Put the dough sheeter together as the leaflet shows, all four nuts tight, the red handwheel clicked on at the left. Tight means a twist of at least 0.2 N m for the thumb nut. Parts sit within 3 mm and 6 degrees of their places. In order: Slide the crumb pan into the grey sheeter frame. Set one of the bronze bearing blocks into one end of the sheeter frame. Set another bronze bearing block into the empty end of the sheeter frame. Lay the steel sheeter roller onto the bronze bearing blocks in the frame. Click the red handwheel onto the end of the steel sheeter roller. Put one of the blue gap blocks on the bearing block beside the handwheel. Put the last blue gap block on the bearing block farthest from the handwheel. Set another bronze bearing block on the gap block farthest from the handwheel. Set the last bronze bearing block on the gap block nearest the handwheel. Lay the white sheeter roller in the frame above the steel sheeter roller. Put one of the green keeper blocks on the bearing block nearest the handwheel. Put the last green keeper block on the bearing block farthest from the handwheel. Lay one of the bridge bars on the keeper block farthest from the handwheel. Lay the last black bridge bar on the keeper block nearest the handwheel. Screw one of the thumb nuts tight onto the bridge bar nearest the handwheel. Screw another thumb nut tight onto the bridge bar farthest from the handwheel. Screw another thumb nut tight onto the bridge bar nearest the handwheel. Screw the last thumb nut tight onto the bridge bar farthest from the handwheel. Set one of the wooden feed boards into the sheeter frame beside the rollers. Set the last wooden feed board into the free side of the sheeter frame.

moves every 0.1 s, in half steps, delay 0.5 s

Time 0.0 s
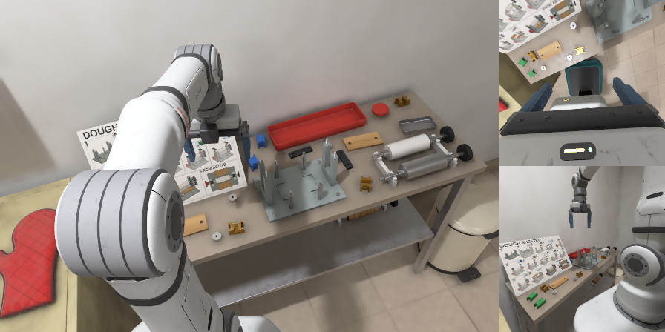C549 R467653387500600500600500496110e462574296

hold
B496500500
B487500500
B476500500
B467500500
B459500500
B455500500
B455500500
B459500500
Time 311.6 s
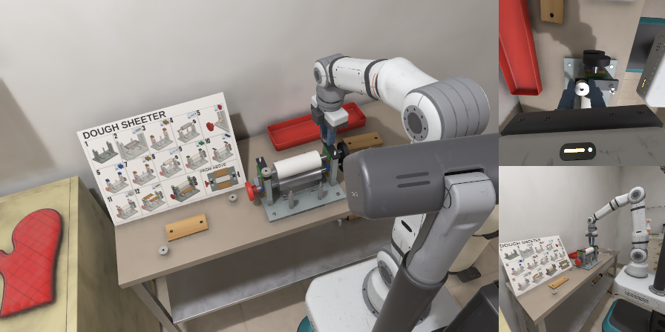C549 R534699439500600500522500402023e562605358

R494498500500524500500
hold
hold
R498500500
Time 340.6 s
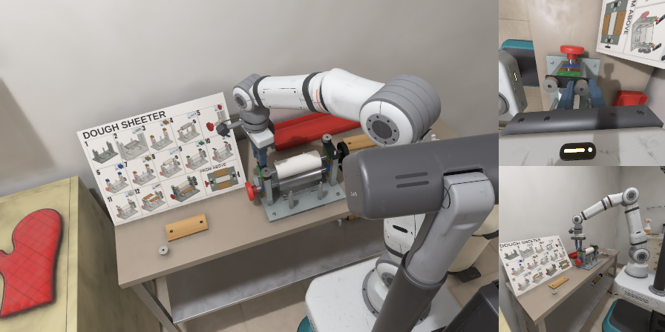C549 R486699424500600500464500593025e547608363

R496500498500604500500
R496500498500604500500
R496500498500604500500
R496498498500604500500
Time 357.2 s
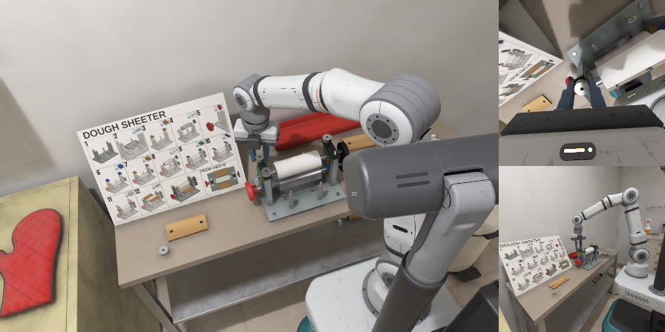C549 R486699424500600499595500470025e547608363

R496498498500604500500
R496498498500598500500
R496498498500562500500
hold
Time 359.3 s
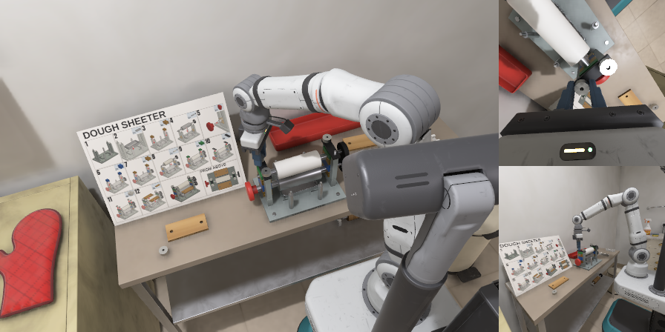C549 R486700424500600500465500406033e547608363

R498498500500392500500
R498498500500390500500
R500500500500388500500
R502500500500390500500
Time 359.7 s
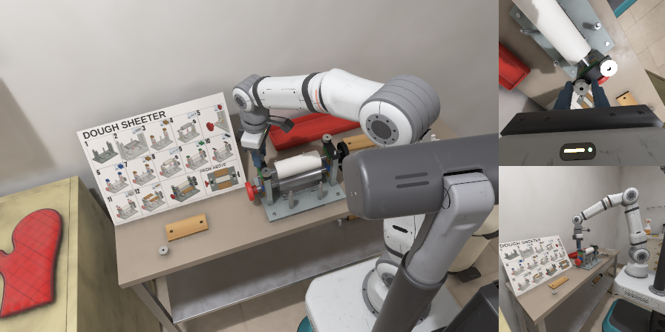C549 R486699424500600500475500403033e547608363

R500500500500390500500
R500500500500390500500
R500500500500390500500
R500500500500390500500
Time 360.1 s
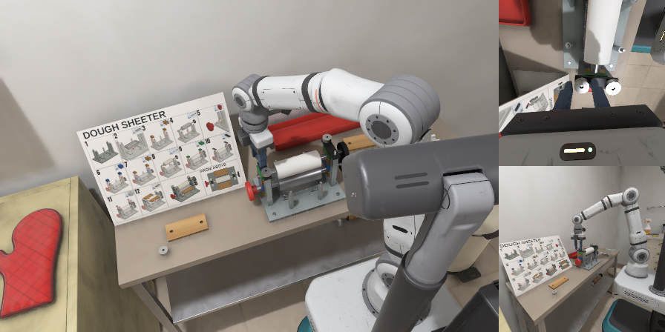C549 R485699424500600499553500415033e547608363

R500498500500388500500
R500498500500388500500
R500500500500390500500
R500500500500390500500
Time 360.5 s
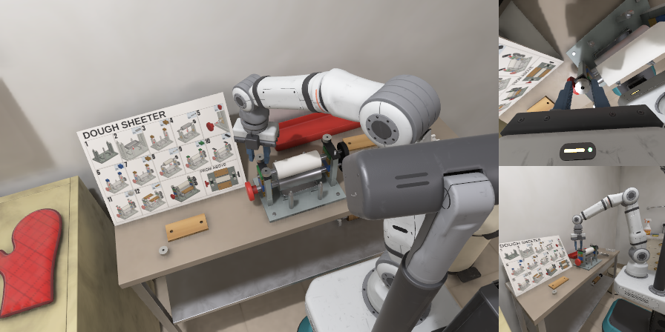C549 R485699424500600499598500482033e547608363

R500500500500390500500
R500500498500390500500
R500500498500390500500
R500498500500390500500
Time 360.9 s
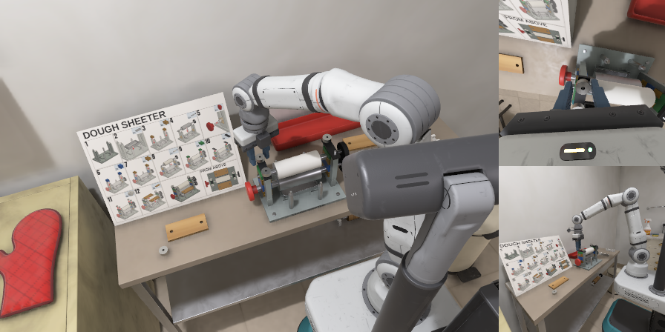C549 R485699424500600499579500562033e547608363

R500498500500390500500
R500500500500390500500
R500500500500388500500
R500500500500388500500
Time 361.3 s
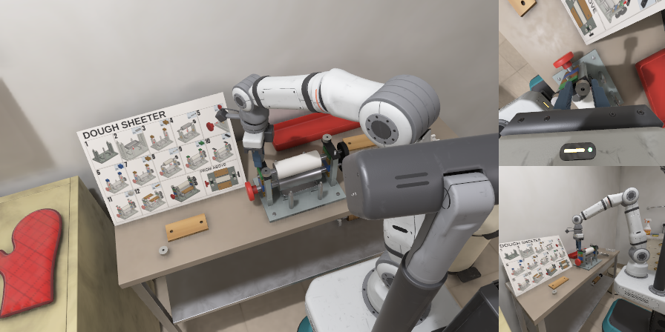C549 R485699424500600499497501600033e547608363

R500500500500390500500
R502500500500390500500
R500500500500390502500
R500498500500408502500
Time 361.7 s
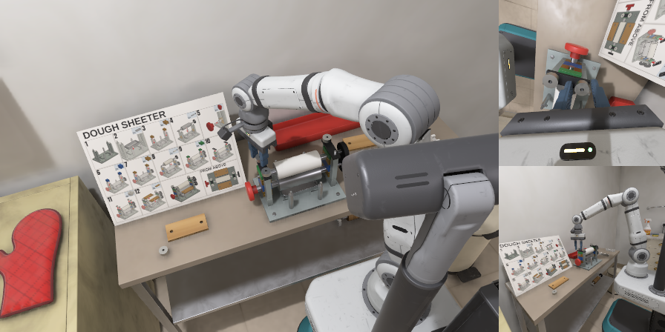C549 R485699424500600499431501572033e547608363

R500500500500450500500
R500500500
R500500500500498500500
R500498500500500500467
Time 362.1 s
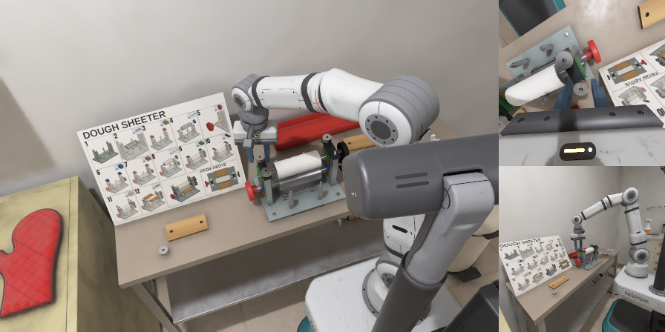C549 R485699424501600499400501497033e547608363

hold
R500500500
hold
hold
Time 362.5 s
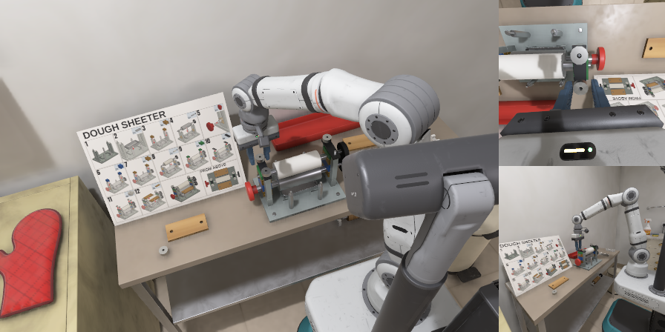C549 R485699424500600499406500465033e547608363

hold
hold
hold
R496500498500544500500
